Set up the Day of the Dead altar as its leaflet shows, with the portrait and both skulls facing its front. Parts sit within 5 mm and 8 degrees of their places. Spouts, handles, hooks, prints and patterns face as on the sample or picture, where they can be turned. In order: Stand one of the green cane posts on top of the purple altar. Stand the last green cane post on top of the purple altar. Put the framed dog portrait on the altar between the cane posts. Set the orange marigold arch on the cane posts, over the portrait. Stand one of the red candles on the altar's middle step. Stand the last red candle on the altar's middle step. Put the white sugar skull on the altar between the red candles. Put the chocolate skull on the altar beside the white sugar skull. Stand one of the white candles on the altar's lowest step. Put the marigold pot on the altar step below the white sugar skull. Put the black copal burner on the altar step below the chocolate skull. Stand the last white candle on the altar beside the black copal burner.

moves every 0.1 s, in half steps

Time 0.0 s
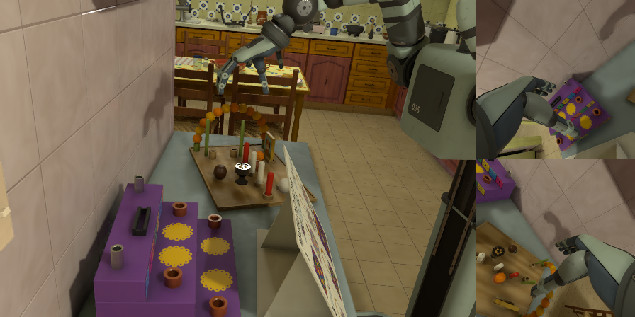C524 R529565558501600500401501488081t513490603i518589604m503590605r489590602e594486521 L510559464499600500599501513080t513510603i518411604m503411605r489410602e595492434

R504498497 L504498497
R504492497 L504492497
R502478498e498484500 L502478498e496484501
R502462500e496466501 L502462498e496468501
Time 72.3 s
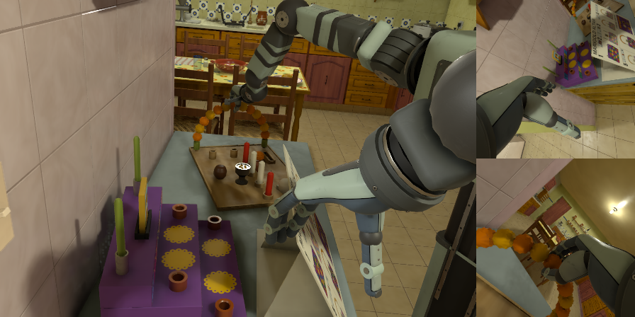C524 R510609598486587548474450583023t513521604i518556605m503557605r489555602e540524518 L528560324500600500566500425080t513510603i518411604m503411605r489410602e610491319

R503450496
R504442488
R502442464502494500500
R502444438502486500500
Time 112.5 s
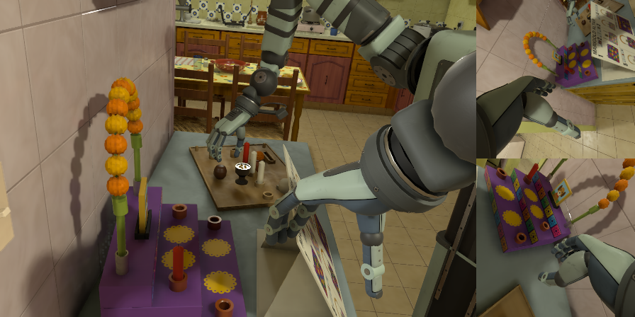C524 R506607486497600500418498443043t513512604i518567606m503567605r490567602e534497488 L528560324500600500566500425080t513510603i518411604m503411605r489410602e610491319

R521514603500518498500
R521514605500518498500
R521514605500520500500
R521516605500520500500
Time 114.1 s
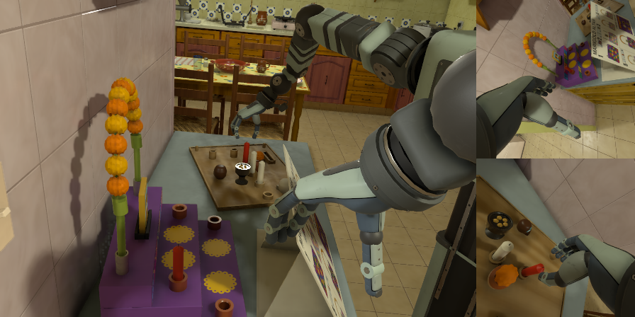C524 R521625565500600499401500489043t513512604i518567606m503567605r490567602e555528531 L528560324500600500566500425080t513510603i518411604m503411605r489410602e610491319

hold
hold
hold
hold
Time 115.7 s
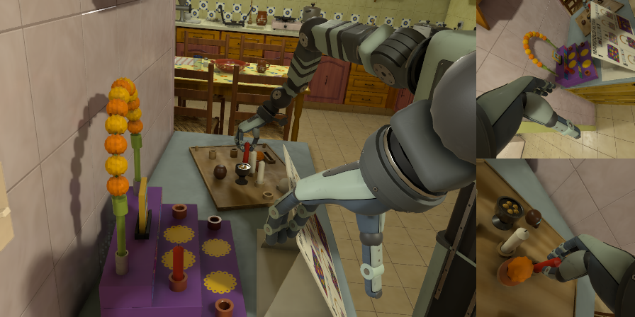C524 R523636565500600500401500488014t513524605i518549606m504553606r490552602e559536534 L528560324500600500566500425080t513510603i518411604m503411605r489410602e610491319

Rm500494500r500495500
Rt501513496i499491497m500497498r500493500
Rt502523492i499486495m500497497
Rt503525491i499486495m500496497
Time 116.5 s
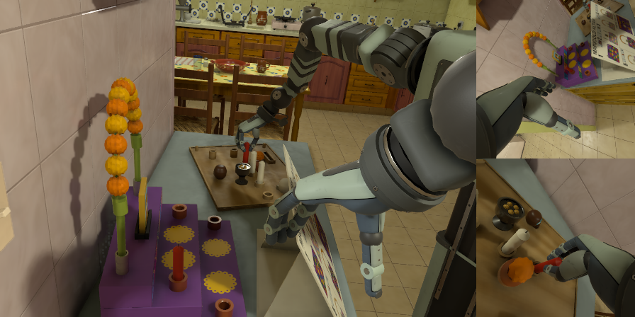C524 R523636564500600500401500489009t512527604i517547606m503551605r490543602e559536534 L528560324500600500566500425080t513510603i518411604m503411605r489410602e610491319

hold
Rt502517494i499488495
R502488500t502516494i500489496
R504472501m500494497
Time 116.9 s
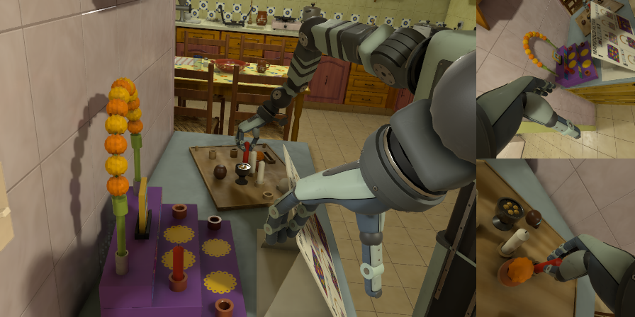C524 R523635565500600500401500488010t512527604i517547606m503551605r490543602e559535534 L528560324500600500566500425080t513510603i518411604m503411605r489410602e610491319

R498458489
R484446473t502516495
R468444450t502515495
R455450428
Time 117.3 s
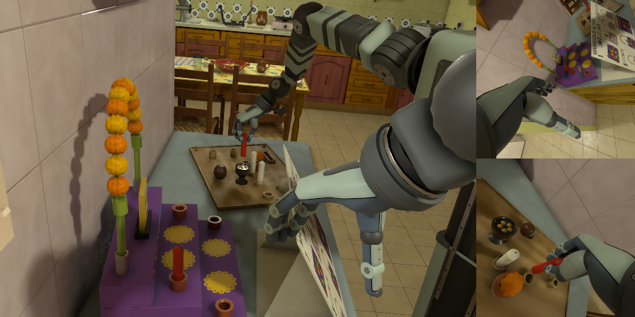C524 R519625559500600500401500489009t512527604i518546606m503551605r490543602e552525528 L528560324500600500566500425080t513510603i518411604m503411605r489410602e610491319

R449456416e462434451
R448460410t503518493i499489495m501493497
R450464409t503520493i499487495m501492497
R453466407t503518493i499489495
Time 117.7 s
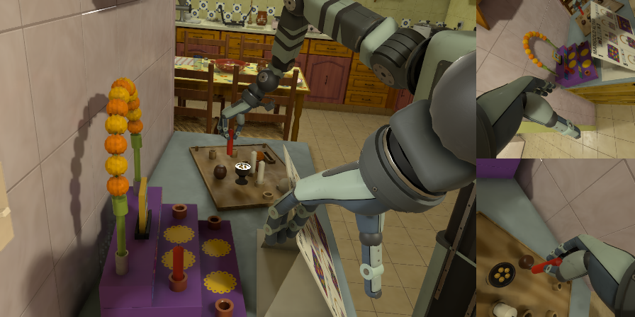C524 R506617540500600500401500489009t512527604i518546605m503551605r490543602e544511516 L528560324500600500566500425080t513510603i518411604m503411605r489410602e610491319

R455468405t503516494i498490496m500493497
R457470404m500492496
R462472402t503514495i499492497
R464474401t499509497i500495498m501492496
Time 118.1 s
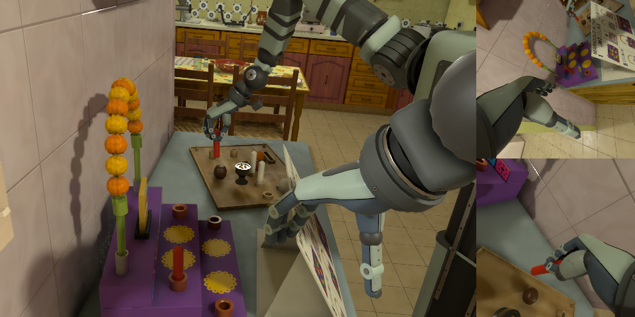C524 R496611518500600500401500489001t515532602i517541604m503551605r490543602e538501502 L528560324500600500566500425080t513510603i518411604m503411605r489410602e610491319

R466474399t499510497i500494498m501491497r500498500
R471476398
R473476396t498511496
R476478399i499494497r500498499
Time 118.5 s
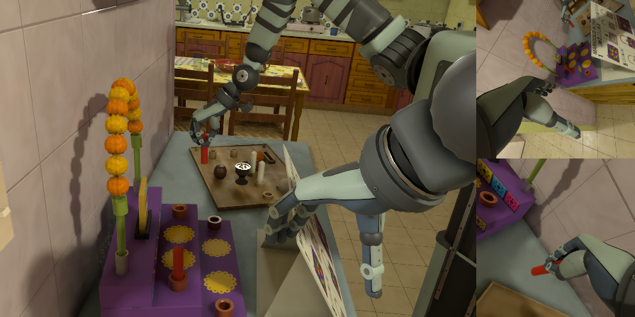C524 R488606496500600500401500489001t515531603i517539604m503550605r489541603e536494486 L528560324500600500566500425080t513510603i518411604m503411605r489410602e610491319

R479480397t498510497i499495498
R481482393t498509497
R485484394t497508498i500496499
R487486394
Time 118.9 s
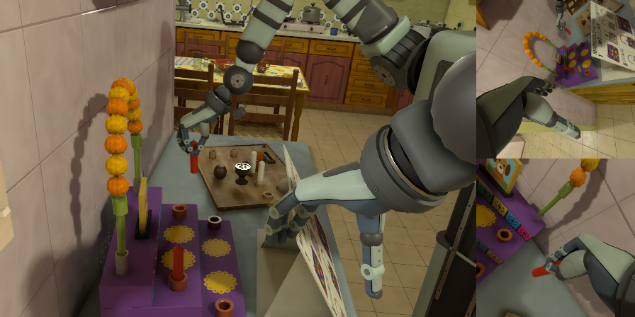C524 R484602472500600500401500489001t514530604i516539604m503549605r489541602e536490468 L528560324500600500566500425080t513510603i518411604m503411605r489410602e610491319

R491490395t497508498i501497499m501493498
R495496400t497507498m501494498
R497506420t497506498i500498499
R498516451t497505498i500499499m500496498
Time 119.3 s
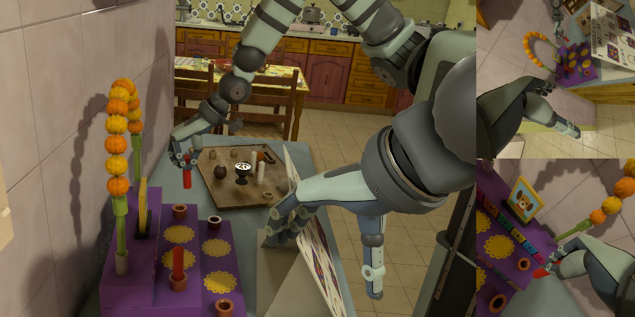C524 R482602450500600500401500489002t514530604i518539604m504549606r489540602e538491452 L528560323500600500566500425080t513510603i518411604m503411605r489410602e610491319

R499516480t497504498i499500500
R501508496t497504499
Rm500495498
R502498502t497505499
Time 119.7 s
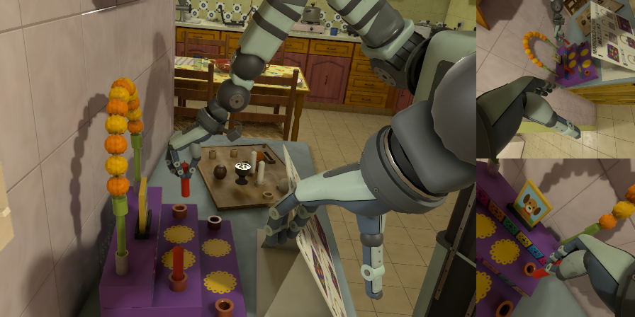C524 R481604447500600499401500489003t513529604i517540604m503549605r489540602e537492449 L528560324500600500566500425080t513510603i518411604m503411605r489410602e610491319

hold
Ri501499500m500496498
Rt498504499i501500500m500497499
R501498504
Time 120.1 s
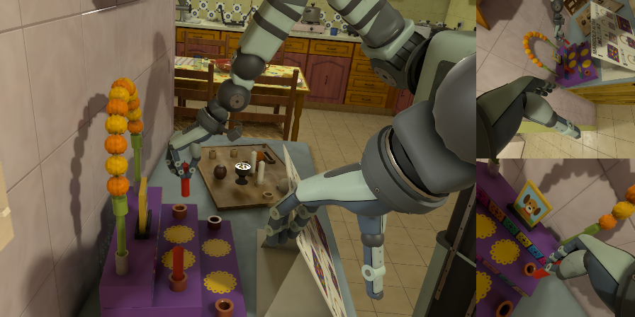C524 R481604447500600499401500489003t513529605i517540605m503549606r489541602e537493449 L528560324500600500566500425080t513510603i518411604m503411605r489410602e610491319

hold
Rt498503499r500499500
R502500502i500503501m500498499
Rt499502499
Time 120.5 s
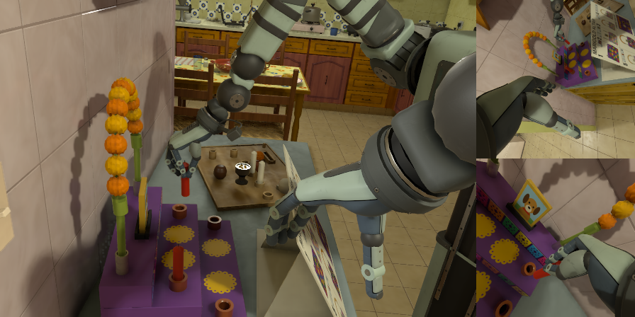C524 R481604448500600499401500489003t513528605i517538604m503549606r489540602e537493450 L528560324500600500566500425080t513510603i518411604m503411605r489410602e610491319

R500500500
R494508497493500503500t499502499i500503501
R491516492485500506500
R493522495485500506500
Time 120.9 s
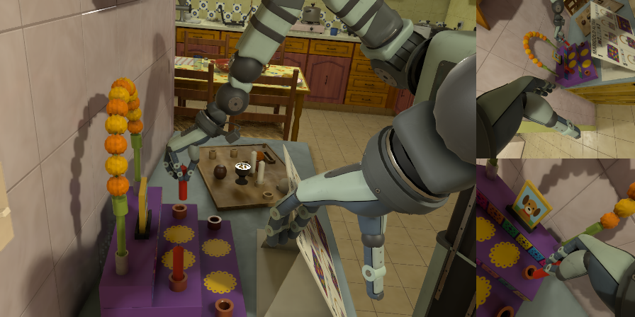C524 R480606446498600494401497489004t513528604i517539604m503549606r489540602e535495452 L528560323500600500566500425080t513510603i518411604m503411605r489410602e610491319

R496522497491500505500m500497499r501500500
R500516500t499504499i500501500
R502510498498498502500
R504510499t498504499
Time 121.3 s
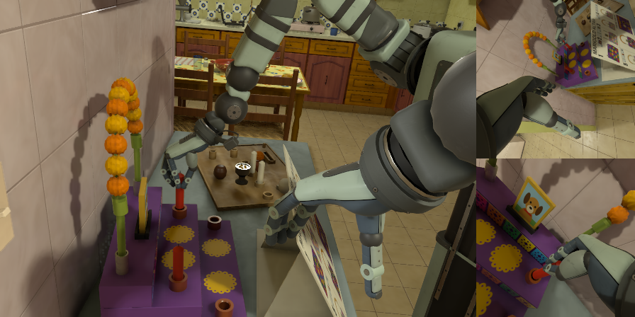C524 R479610446496599490401495489003t514528604i517538604m503549606r490541602e532498453 L528560324500600500566500425080t513510603i518411604m503411605r489410602e610491319

R502510500
hold
hold
R502500502t498503499m500498499
Rt499501500i500501501m500499500
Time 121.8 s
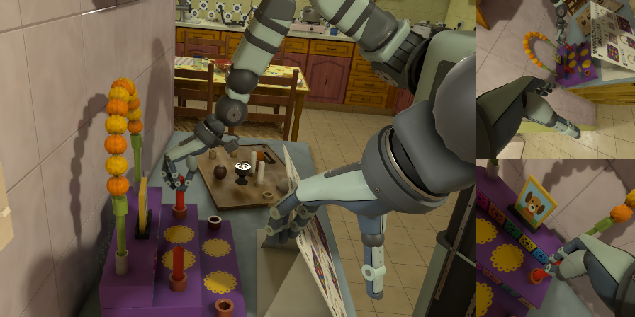C524 R479611446496599490401494489003t513527604i517538604m503549606r490541602e531499454 L528560324500600500566500425080t513510603i518411604m503411605r489410602e610491319

Rt500499500i500501500m500501500
R502500502r500501500
R502500502502500498500t500499500m500501500r500502500
R502500502t499499500i500502501m500501500
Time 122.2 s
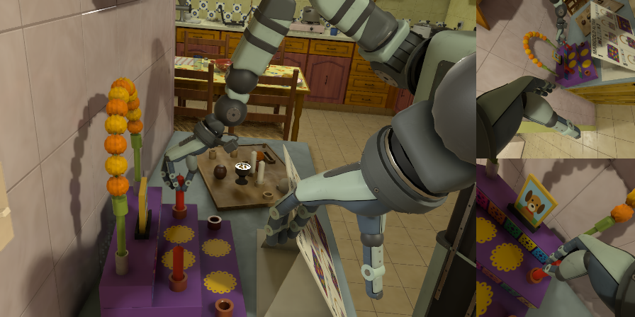C524 R479612446496599491401495489005t514526605i517539604m503550606r490542602e531499453 L528560324500600500566500425080t513510603i518411604m503411605r489410602e610491319

R503500505504500499500t499496500i500504501m500503500r500504500
R503502509507500497500t499492499i500509501m500506499r500509500
R503502509509500497500t499490500i500515501m500509500r500517500
R503502509511500498500t499490500i500518501m500510500r500518500
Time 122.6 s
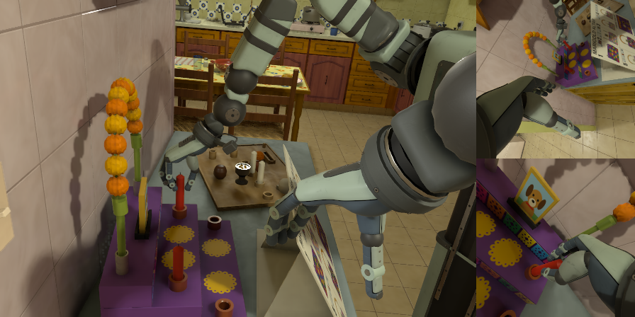C524 R479612448498600496401498488022t513518604i517550605m503557605r490554602e532499452 L528560324500600500566500425080t513510603i518411604m503411605r489410602e610491319

R505502507509500497500t500494500i500515500r500512500
R503502507507500497500t500498500i501509500
Rt500501500
Rt500502500
hold
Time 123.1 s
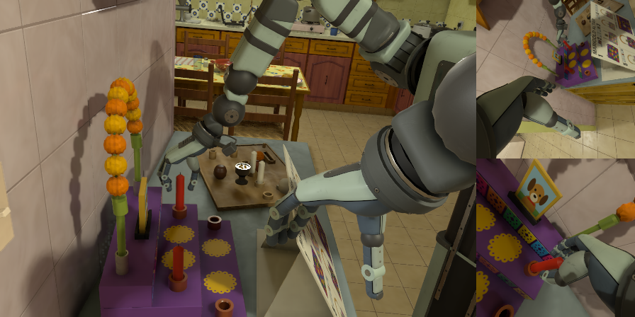C524 R479613449500600500401500488033t513516604i518562606m503562606r490562602e532500450 L528560324500600500566500425080t513510603i518411604m503411605r489410602e610491319

hold
R504498503t500504500i500496500m501496500r500496500
R503498505t500507500i500492500m501492500r500493500
Rt500510500i500489500m500489500r500490500
Rt500511500i500494500m500494500r500495500
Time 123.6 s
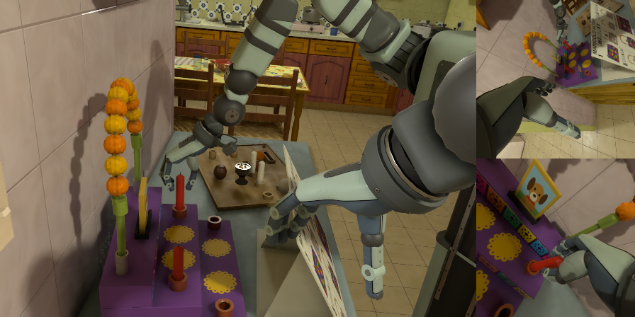C524 R480613449500600500401500488021t513522604i518555606m504556606r490556602e532499450 L528560324500600500566500425080t513510603i518411604m503411605r489410602e610491319

R502500502t500504500i500494499m500494499r500495500
Rt500499499i500498499m500499499r500495500
Rt500504498i499493498m500497499r500493500
Rt501513495i499491497m500497498
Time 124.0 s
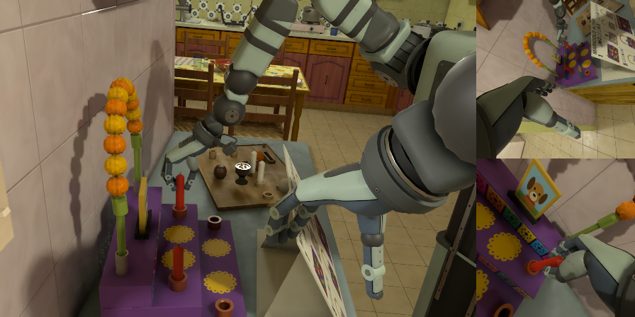C524 R480613449500600500401500488014t513524604i518551605m503551605r490549602e532500450 L528560324500600500566500425080t513510603i518411604m503411605r489410602e610491319

Rt502518494i499490497m500495498
hold
R502498500502500500500t503519494i499488496m500494498r500499500
R505502497508498503500t503523490i499484493m501492497
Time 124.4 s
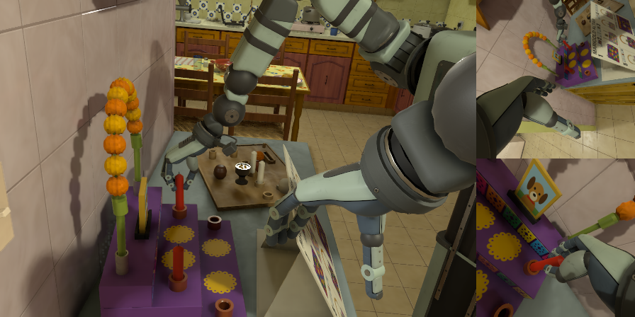C524 R480613449500600501401500488011t513527603i517551605m503551605r490546602e532500450 L528560324500600500566500425080t513510603i518411604m503411605r489410602e610491319

R507508495513498504500t502517494i500487495m501494498
R507514495510500504500
R504518499t503520492i500485494m500493497
R504516503t503523490i498484493m500492496
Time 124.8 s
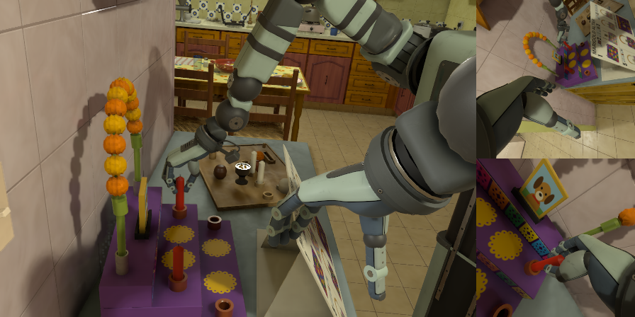C524 R480614448496600507401497488010t513528603i519550605m503551605r490546602e533501445 L529560323500600500566500425080t513510603i518411604m503411605r489410602e610491319

Rt503524489
Ri498484493
Rt504523490
hold
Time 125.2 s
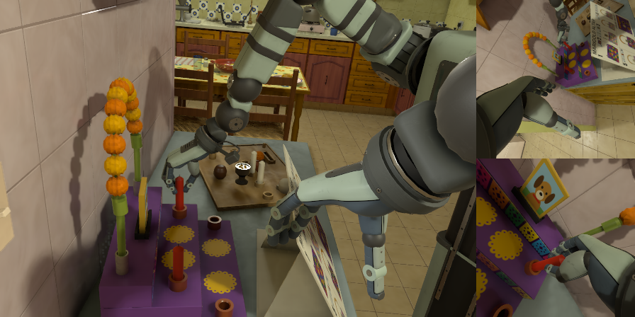C524 R480614448496600507401497488010t512529603i518551605m503551605r490546602e533501445 L528560324500600500566500425080t513510603i518411604m503411605r489410602e610491319

R505516505
R505520505
R505522505
R505524505
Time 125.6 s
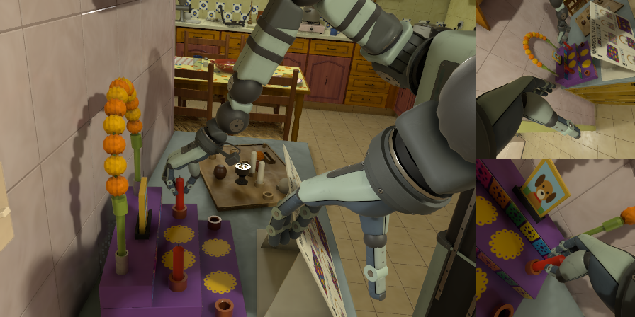C524 R480615448496600507401497488009t512529603i519550605m503551604r490546602e532502445 L529560323500600500566500425080t513510603i518411604m503411605r489410602e610491319

R505526505
R505526505
hold
R505520505
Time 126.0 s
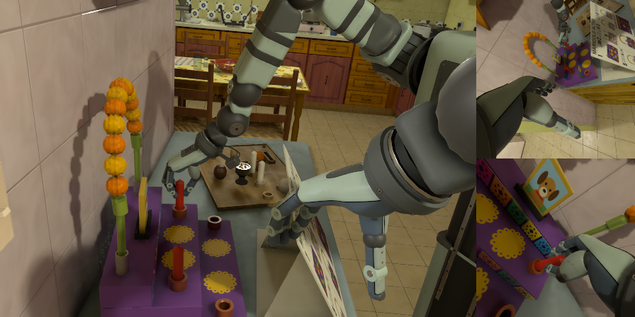C524 R480617448496600507401497488009t512529603i519550605m503551604r490546602e532504444 L528560323500600500566500425080t513510603i518411604m503411605r489410602e610491319

Rt505522490m501491496
hold
hold
R505520507
R505524507
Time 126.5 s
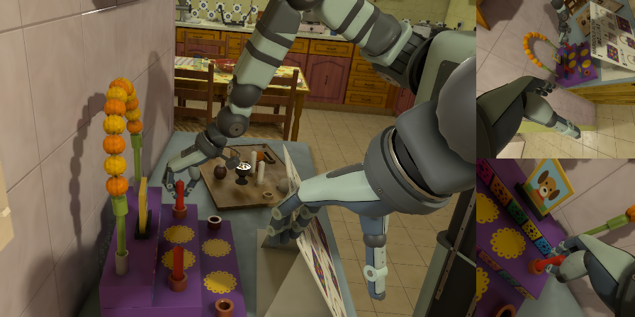C524 R480617448496600507401497487009t512529603i519550605m503551604r490546602e531504444 L529560323500600500566500425080t513510603i518411604m503411605r489410602e610491319

R505528505
R505528505
Rt503523490i498484494m501493498
hold
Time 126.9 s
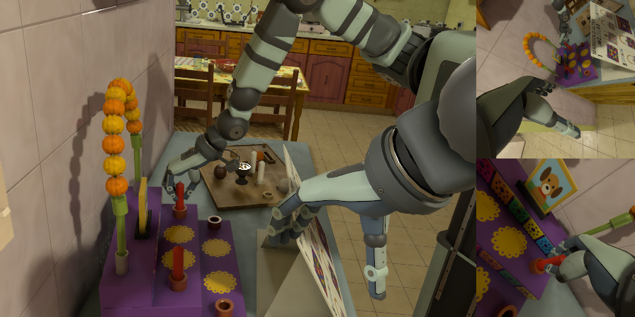C524 R480619448496600507401497488009t513529603i519550605m502551604r490546602e531505444 L529560323500600500566500425080t513510603i518411604m503411605r489410602e610491319

hold
R503514505t502512496i498492497m501496498
R503508505t500499500i500500499m500499500
R502504502m500500499r500501500
R500498502t500499500i500501500
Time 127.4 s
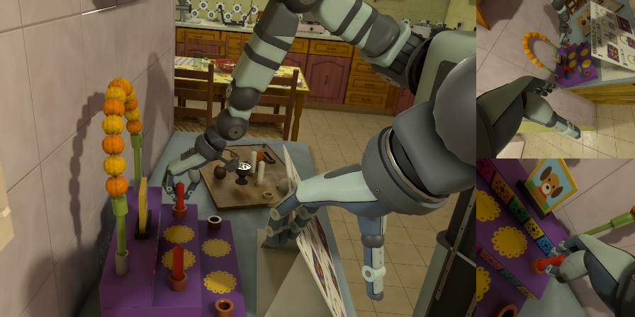C524 R480619448497600507401498488012t512527603i519551605m502552605r490546602e531505444 L528560324500600500566500425080t513510603i518411604m503411605r489410602e610491319

Rm500501499r500502500
R504494503t501500500i500502501m500501500r500502500
R504480503t500496500i500506500m500505500r500506500
R502462502t500490501i500511500m500510501r500507499
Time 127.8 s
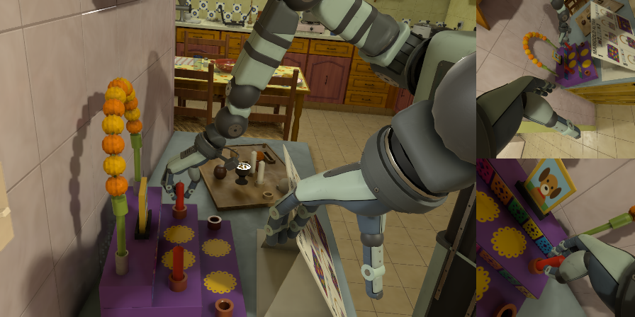C524 R480617448497600507401498488016t513525603i519554605m502554604r490549602e532503445 L528560324500600500566500425080t513510603i518411604m503411605r489410602e610491319

R502440502t500488501i499513500m501513501r500516500
R507428507t500487501i499512500m501513501r500518500
R526444527498492498500t500488500i499511500m501511500r500515501
R546470550497484495500t500488500i499511500m500511500r500513500
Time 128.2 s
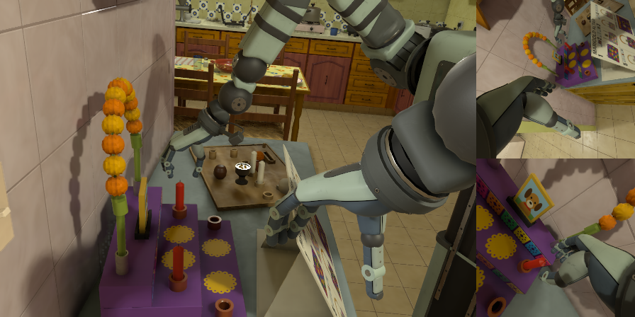C524 R483604450498600506401499485045t513511604i518568605m503569605r490567602e538492449 L528560323500600500566500425080t513510603i518411604m503411605r489410602e610491319

R561496571493480493500t500489500i499510500m500509500r500512500
R572512581493476493500
R573520583493474493500
R574524581493474493500
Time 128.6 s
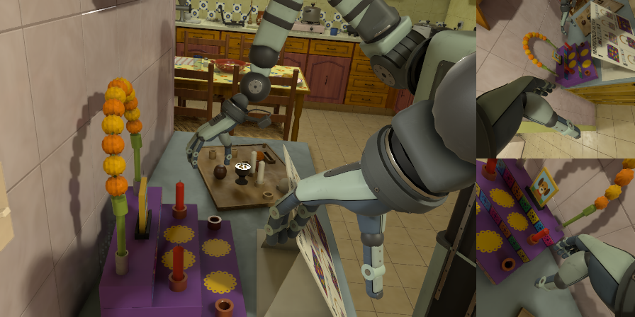C524 R497605467502600501405502469064t513501604i517578605m503578605r490578602e537489471 L528560324500600500566500425080t513510603i518411604m503411605r489410602e610491319

R572526577493474493500
R574530577493474491500
R572532577495476491500
R570532577497476493500
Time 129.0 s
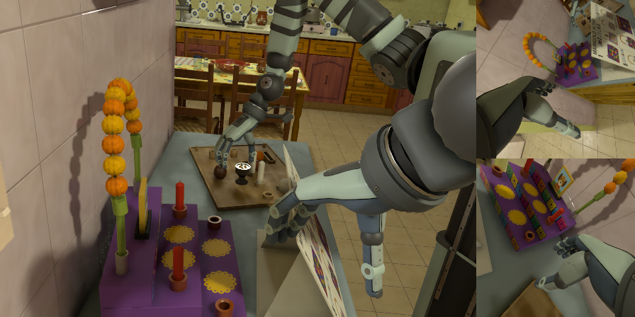C524 R514611484508600497413506451065t513500604i517578605m503578605r490579602e538496495 L528560324500600500566500425080t513510603i518411604m503411605r489410602e610491319

R570534577497476493500
R570536577495476491500
R571538575496476489500
R571540575497476491500
